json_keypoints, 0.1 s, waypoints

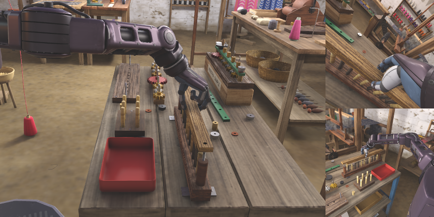R 595 -370 137, 0 0 -100, 94 -34 0, 25, tips 13 19 105, 20 57 106, 5 57 105, -8 34 50, -18 34 44. Base. Camera 218 -1013 482, 37 82 -43, 92 -39 5
{"arm": {"points": [594.2, -370.0, 256.8, 573.4, -362.3, 136.7, 615.9, -377.5, 136.9], "thumb": [12.8, 19.0, 104.6], "index": [20.2, 56.6, 105.6], "middle": [5.4, 56.8, 105.4], "ring": [-8.4, 33.6, 49.5], "little": [-18.0, 33.7, 44.3]}, "base": [0.0, 0.0, 0.000]}

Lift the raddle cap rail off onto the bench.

{"arm": {"points": [594.7, -369.2, 266.8, 580.2, -364.7, 146.8, 609.0, -375.0, 146.8], "thumb": [14.4, 36.0, 100.5], "index": [19.1, 47.7, 103.5], "middle": [5.0, 48.7, 102.6], "ring": [-8.4, 34.6, 47.5], "little": [-17.8, 33.9, 43.8]}, "base": [0.0, 0.2, 0.000]}
